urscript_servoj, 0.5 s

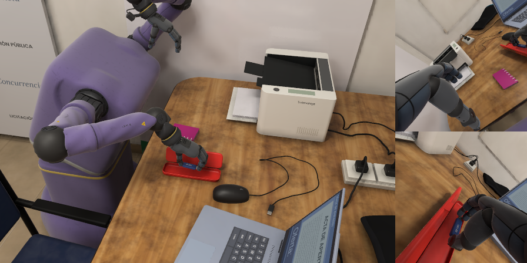R joints 6 111 29 130 78 -59 58, 579 -332 47, 0 0 -100, 100 0 0, 46, tips 17 9 106, 26 70 107, 7 70 107. L joints 162 8 -63 104 105 -115 101, 413 -1 287, 0 0 -100, -100 0 0, 83, tips 17 11 104, 26 -92 107, 7 -92 107. Torso joints 19. Camera 761 -1156 844, -15 77 -62, 98 19 0
servoj([0.1079, 1.9396, 0.5097, 2.2635, 1.3637, -1.0382, 1.0177]) # right
rq_move(114) # right
set_thumb([0.017, 0.009, 0.106]) # right
set_index([0.026, 0.070, 0.107]) # right
set_middle([0.007, 0.070, 0.107]) # right
servoj([2.8246, 0.1447, -1.0932, 1.8121, 1.8410, -2.0136, 1.7599]) # left
rq_move(0) # left
set_thumb([0.017, 0.011, 0.104]) # left
set_index([0.026, -0.092, 0.107]) # left
set_middle([0.007, -0.092, 0.107]) # left
set_torso([0.019])

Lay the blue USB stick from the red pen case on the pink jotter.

servoj([0.2095, 2.0945, 0.6359, 2.2453, 1.6090, -1.1117, 1.0429]) # right
rq_move(161) # right
set_thumb([0.017, 0.019, 0.105]) # right
set_index([0.026, 0.061, 0.105]) # right
set_middle([0.007, 0.065, 0.106]) # right
